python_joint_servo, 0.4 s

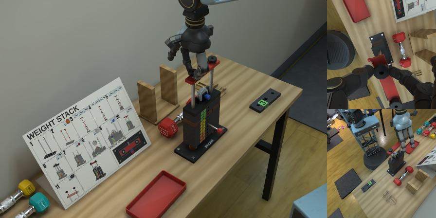R joints -27 21 -10 95 3 62 19, 684 221 381, 4 0 -100, 100 -5 4, 28, tips 0 -27 175, 30 104 172, 0 24 177, -30 104 172. Torso joints 530. Camera -252 825 1186, 67 -35 -66, -49 -87 -4
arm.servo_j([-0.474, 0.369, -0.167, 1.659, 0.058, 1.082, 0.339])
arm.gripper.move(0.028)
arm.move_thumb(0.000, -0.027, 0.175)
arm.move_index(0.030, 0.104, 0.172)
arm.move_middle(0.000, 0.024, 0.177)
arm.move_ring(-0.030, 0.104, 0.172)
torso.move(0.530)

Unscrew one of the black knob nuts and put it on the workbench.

arm.servo_j([-0.355, 0.366, -0.027, 1.657, 0.028, 1.085, -0.322])
arm.gripper.move(0.013)
arm.move_thumb(0.000, -0.012, 0.170)
arm.move_index(0.030, 0.095, 0.176)
arm.move_middle(0.000, 0.003, 0.169)
arm.move_ring(-0.030, 0.101, 0.174)
